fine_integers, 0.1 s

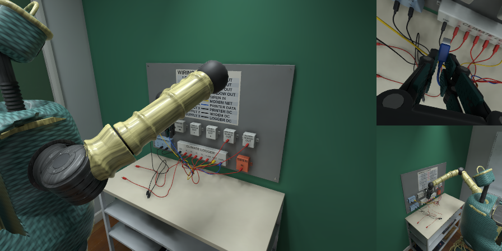R 768 6 288, 22 2 -97, 8 -100 0, 15. Camera -180 -747 766, 79 52 -34, 54 -84 -2
76817,600,28818,-31109,-1224,-3515,1496

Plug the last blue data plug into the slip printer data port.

79776,726,28393,-31195,-275,-3657,16
